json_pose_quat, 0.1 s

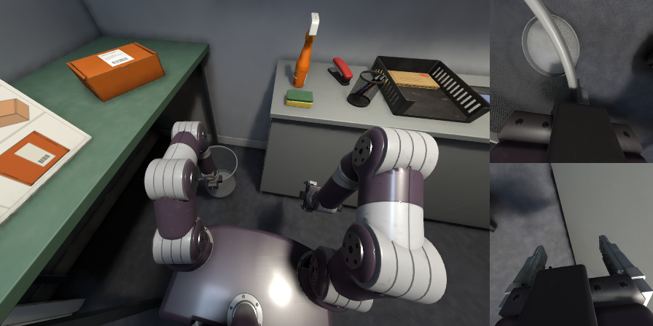R 373 -191 427, 51 1 -86, 86 -1 51, 94. L 415 266 274, 19 5 -98, -95 -24 -20, 11. Base. Head 12 54. Camera 13 15 1110, 57 12 -81, 20 -98 0
{"right": {"position": [0.373, -0.191, 0.427], "rotation": [0.186, 0.684, 0.679, 0.191], "gripper": 0.094}, "left": {"position": [0.415, 0.266, 0.274], "rotation": [0.079, -0.784, 0.612, -0.062], "gripper": 0.011}, "base": [0.000, 0.000, 0.000], "head": [0.202, 0.949]}

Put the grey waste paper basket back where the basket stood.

{"left": {"position": [0.374, 0.258, 0.274], "rotation": [0.077, -0.785, 0.612, -0.060], "gripper": 0.000}, "base": [0.000, 0.000, -0.001]}
